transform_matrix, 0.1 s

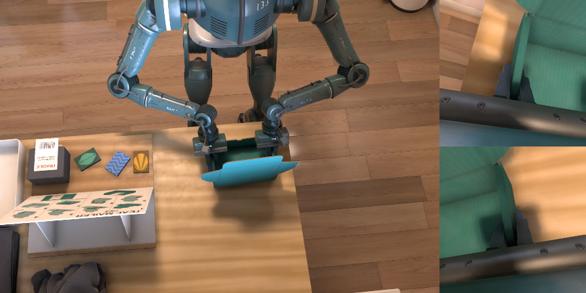R 457 -105 797, 57 7 -82, 8 -100 -3, 12. L 443 104 786, 57 2 -82, 6 -100 2, 9. Base. Camera 965 -155 2323, -36 5 -93, 8 100 2
right matrix: 0.818 0.076 0.570 0.457 0.044 -0.997 0.070 -0.105 0.573 -0.032 -0.819 0.797; gripper: 0.012
left matrix: 0.820 0.059 0.569 0.443 0.061 -0.998 0.016 0.104 0.569 0.022 -0.822 0.786; gripper: 0.009
base: 0.000 0.000 0.000

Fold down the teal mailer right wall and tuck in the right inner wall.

right matrix: 0.818 0.067 0.571 0.459 0.046 -0.998 0.050 -0.104 0.573 -0.015 -0.819 0.801; gripper: 0.000
left matrix: 0.821 0.064 0.567 0.444 0.053 -0.998 0.036 0.111 0.568 0.001 -0.823 0.784; gripper: 0.000
